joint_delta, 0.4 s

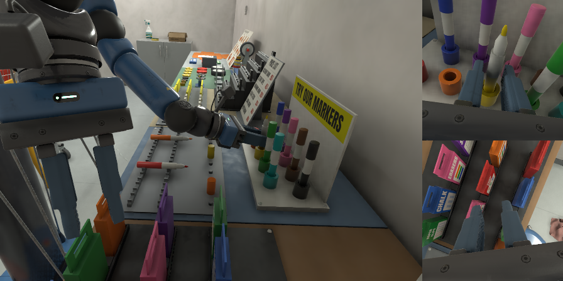R joints 19 -17 130 -16 -92 -143, 350 -377 173, 22 -38 -90, -86 -51 0, 27. L joints -38 13 52 -90 -45 -72, 601 11 67, 94 17 -29, 18 -98 0, 27. Torso joints 802. Base. Camera 453 -543 346, 2 88 -47, 100 0 5

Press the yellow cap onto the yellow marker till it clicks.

R500499501500500500500 L489467571573495426500 B500500500
